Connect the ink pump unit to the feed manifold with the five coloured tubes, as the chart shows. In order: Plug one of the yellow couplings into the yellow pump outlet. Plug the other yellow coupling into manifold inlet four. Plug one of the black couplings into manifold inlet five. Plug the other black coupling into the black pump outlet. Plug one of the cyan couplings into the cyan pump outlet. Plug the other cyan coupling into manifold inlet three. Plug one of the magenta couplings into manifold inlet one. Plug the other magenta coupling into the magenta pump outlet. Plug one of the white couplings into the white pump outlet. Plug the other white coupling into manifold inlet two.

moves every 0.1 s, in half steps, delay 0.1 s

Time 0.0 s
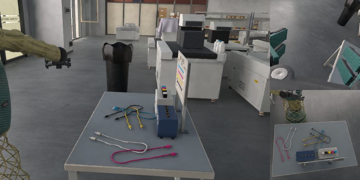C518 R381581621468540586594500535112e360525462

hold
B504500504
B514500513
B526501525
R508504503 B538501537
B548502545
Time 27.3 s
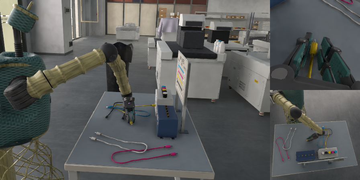C518 R499676630518553417402500480023e463557599

hold
hold
hold
hold
hold
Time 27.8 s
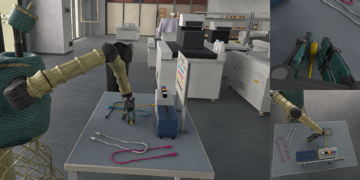C518 R499676630518553417402500480023e463557599

R500500500498500499477
hold
hold
hold
hold
hold
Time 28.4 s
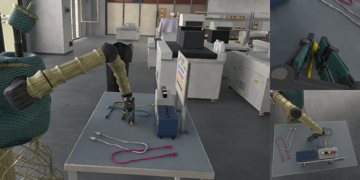C518 R499676630518552416402500480014e462558599

R500486500502498501500
R501472496504494501500
R506458489509482505500
R513450482515468510500
R522450470519458511500
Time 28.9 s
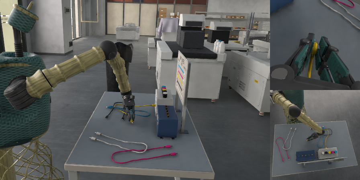C518 R500671629522555419404499473014e462551595

R529458464519450511500
R532470461516444508500
R534478459511440504500
R534484459509438499500
R534486459506438496500
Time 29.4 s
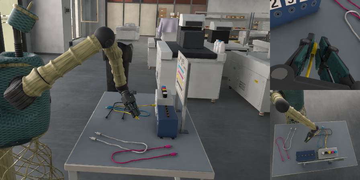C518 R508661619550568446428499431014e460531571

R538492456500440489500
R541500458497442484500e499482434
R543508460494446481500
R544514463493452480500
R542522473492462482500
